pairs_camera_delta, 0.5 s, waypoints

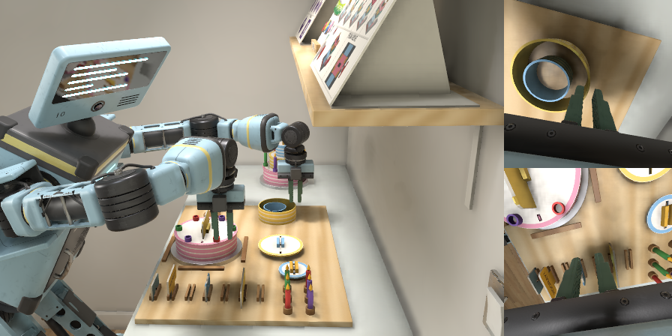R -71 161 1206, 3 95 32, 100 -1 -6, 22. L 138 95 1561, 3 95 32, 100 -1 -5, 14. Base. Camera 676, -2 -95 -32

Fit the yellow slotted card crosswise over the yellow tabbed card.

R: position x=+43 y=+73 z=-78 rotation rx=-0.1 ry=+0.3 rz=+0.1 | L: position x=+0 y=+0 z=+0 | base forward=+0 left=+0 turn_left=+0.0
